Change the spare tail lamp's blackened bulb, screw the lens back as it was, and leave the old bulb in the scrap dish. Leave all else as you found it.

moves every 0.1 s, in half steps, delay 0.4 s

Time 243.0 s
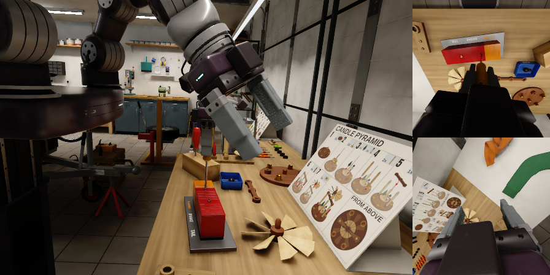C513 R524523332560579484440531426084e442429353 L504554418500600500517500598027e469438432

L498494502500412500500
L498496502500394500500
L498498500498390500500
L498498500498390500500
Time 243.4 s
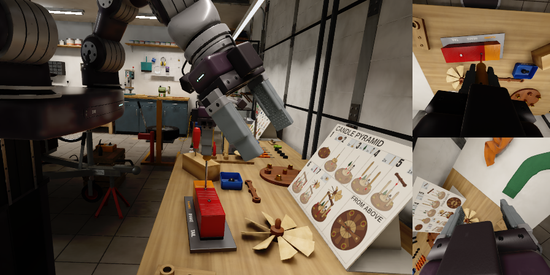C513 R525523332559579484440531426084e442429353 L504553418500600500500500600027e469437433

L496498502498390502500
L496498502500390502500
L498498502500388500500
L498498502500388500500
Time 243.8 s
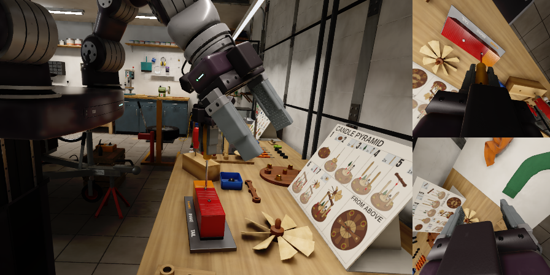C513 R524523332560579484440531426084e442429354 L504553418500600500428500570027e469437432

L496498502498390500500
L498498500498390500500
L498498500498390500500
L498498500498390502500
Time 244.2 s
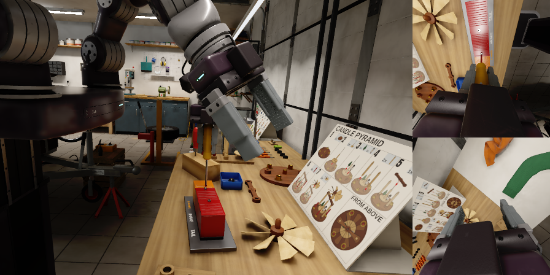C513 R524523332560579484440531426084e442429354 L504553418500600501400500495027e469437432

L496498502498390502500
L498500502498388500500
L498500500500388500500
L496498500500390500500
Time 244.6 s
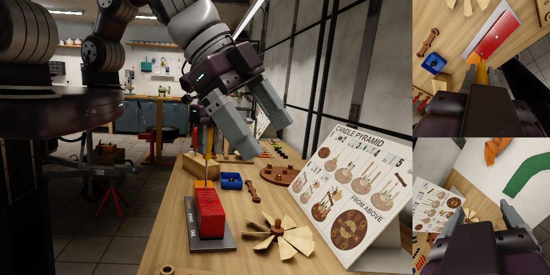C513 R524523332560579484440531426084e442429354 L504553418500600500435500424027e469437432

L498496500498390500500
L498498500498390500500
L498498500498390500500
L498498500498390500500
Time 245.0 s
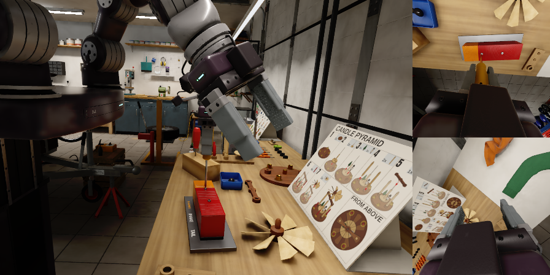C513 R524523332560579484440531426084e442429354 L503553418500600501511501401027e469437432

L498498500498394500500
L498498502498422500500
L498500502500454500500
L498504502500466500500
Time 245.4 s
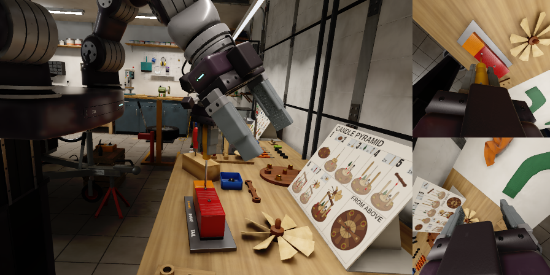C513 R524523332560579484440531426084e442429354 L503553417500600500580500440027e469437432

L498508500500472500500
L498506500500500500500
L498504502500538500500
L498504502500574500500
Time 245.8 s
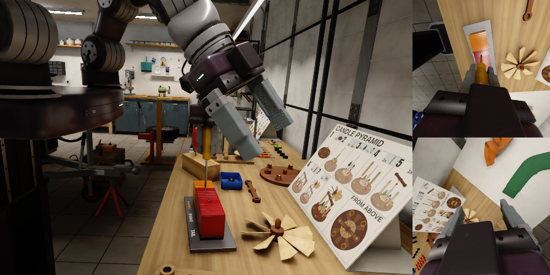C513 R524523332560579484440531426084e442429354 L504554418500600500598500480027e469437432

L496504502500600500500
L496504502502614498500
L496504502502616498500
L498504502502616500500
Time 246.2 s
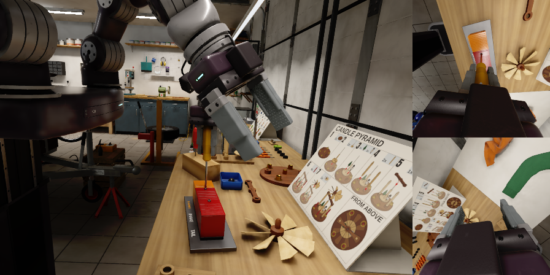C513 R524523332560579484440531426084e442429353 L504554417500600500594500467027e469438432

L498504502502614500500
L498504504502614500500
L496504504502616500500
L498504504502616498500
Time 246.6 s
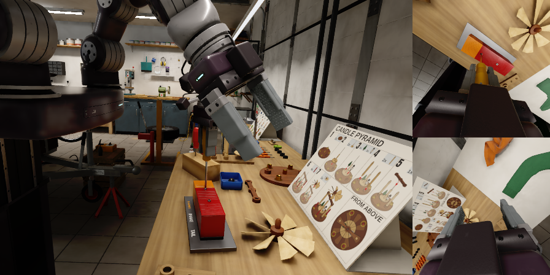C513 R524523332560579484440531426084e442429353 L503554417500600500541500409027e469437432

L498504502502616498500
L498504502502616498500
L498504502502616498500
L498504504502616498500
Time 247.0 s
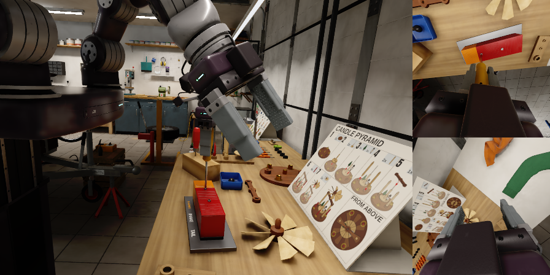C513 R524523332560579484440531426084e442429353 L504554418500600500451500413027e469438432

L498504502502616498500
L498504502502614498500
L500504502502616498500
L500504502502616498500
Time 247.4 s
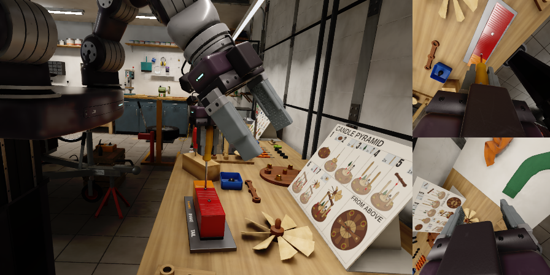C513 R524523332560579484440531426084e442429353 L504554418500600500403500478027e469438432

L498504502502616498500
L498504502502616498500
L498504502502616498500
L498504502502616498500
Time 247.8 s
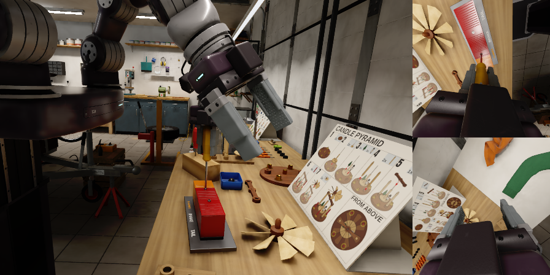C513 R524523332560579484440531426084e442429353 L504554418500600500418500557027e470438432

L498504502500606498500
L498498502500562498500
L498492502500510498500
L498492502500454500500
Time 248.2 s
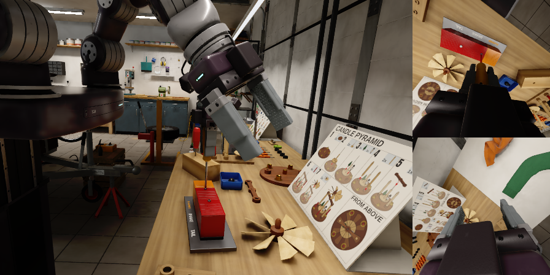C513 R524523332560579484440531426084e442429353 L504554418500600500488500599027e469438432

L498494502500410500500
L498496502500392500500
L498498502498388500500
L498498502498388500500
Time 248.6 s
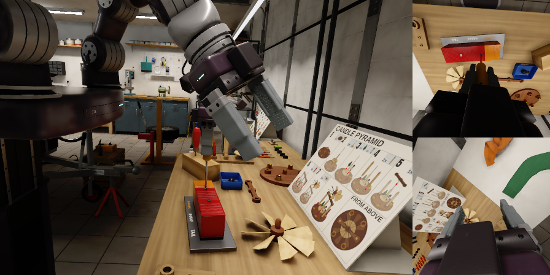C513 R525523332559579484440531426084e442429353 L504553418500600500499500600027e469437433

L498498502498386502500
L498498500500386502500
L496498500500388502500
L496498500498388500500
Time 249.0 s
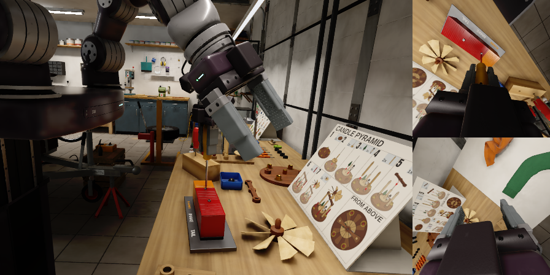C513 R524523332560579484440531426084e442429354 L504553418501600500427500568027e469437433

L496498502498386500500
L498498502498386500500
L498498502500388500500
L498498500500388502500
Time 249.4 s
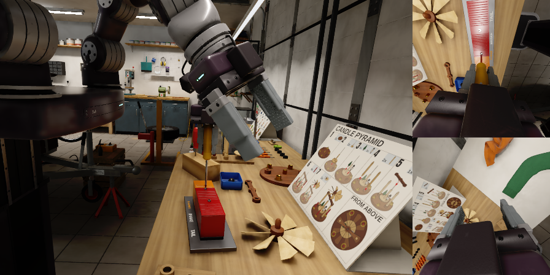C513 R524523332560579484440531426084e442429354 L504553418500600500400500492027e469437432

L498498500498388502500
L498500500498386500500
L496500500498386500500
L496498500498388500500
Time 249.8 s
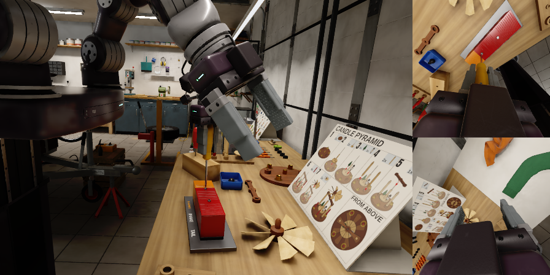C513 R524523332560579484440531426084e442429354 L504553418500600501439500421027e469437432

L498496500498388500500
L498498500500388500500
L498498502500386500500
L500498502498386500500
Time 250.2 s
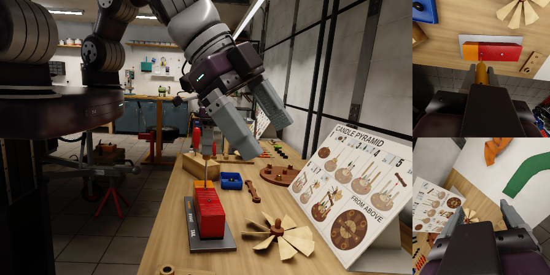C513 R524523332560579484440531426084e442429354 L503553418500600500518500402027e469437432

L500498500498392500500
L498498500498418500500
L498498500500448500500
L498498502500476500500
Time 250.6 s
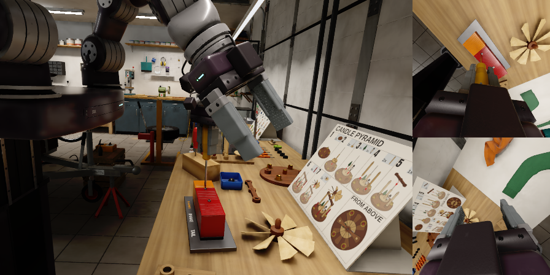C513 R524523332560579484440531426084e442429354 L504553418500600500585500448027e469437432

L498498502500492500500
hold
hold
L498504500
